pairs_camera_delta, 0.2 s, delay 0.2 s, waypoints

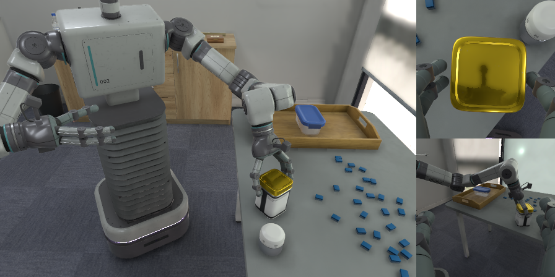R -251 -41 622, 85 -23 48, 53 46 -71, 126, tips 0 -75 146, 12 74 147, -12 74 147. L 189 127 774, 24 95 21, -82 32 -47, 97, tips 0 58 146, 12 -55 147, -12 -55 147. Camera 1383, 1 -83 -56

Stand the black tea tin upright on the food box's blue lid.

R: position x=+0 y=+0 z=+0 rotation rx=-0.1 ry=+0.0 rz=+0.0 | L: position x=+1 y=+15 z=+7 rotation rx=-0.2 ry=-0.2 rz=+0.4 grip=-4 thumb thumb_x=+0 thumb_y=-4 thumb_z=+0 index index_x=+0 index_y=-1 index_z=+0 middle middle_x=+0 middle_y=-1 middle_z=+0
